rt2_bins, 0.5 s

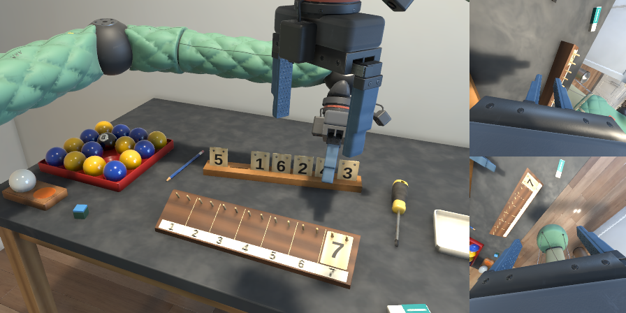R 638 -69 1142, 0 0 -100, 0 -100 0, 110. L 841 86 926, -41 -33 -85, -63 -57 53, 24. Camera 353 -362 1316, 46 75 -48, 85 -52 0

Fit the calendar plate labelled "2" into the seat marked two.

0 128 129 128 128 128 128 0 166 209 130 169 79 136 198
